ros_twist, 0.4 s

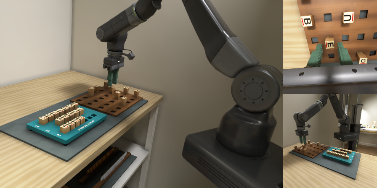R 659 143 72, 0 0 -100, -55 84 0, 33. Base. Camera -258 613 403, 77 -54 -34, -53 -84 13

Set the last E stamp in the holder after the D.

twist: {linear: {x: -0.002, y: 0.000, z: -0.052}, angular: {x: 0.00, y: 0.00, z: 0.00}}
gripper: {position: 0.033}
cmd_vel: {linear: {x: 0.000, y: 0.000}, angular: {z: 0.000}}
